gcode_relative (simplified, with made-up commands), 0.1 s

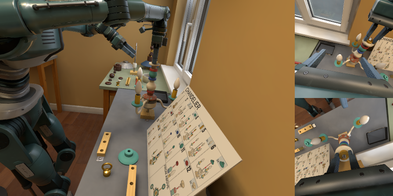R 569 24 323, 0 -1 -100, 40 92 -1, 28. L 482 156 327, 81 -20 -56, -25 -97 -1, 110. Base. Camera 307 -727 483, 29 86 -42, 96 -26 12

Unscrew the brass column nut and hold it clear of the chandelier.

T1 G91 G1 X0.4 Y0.3 Z0.1 A0.0 B0.0 C11.8 S0.2
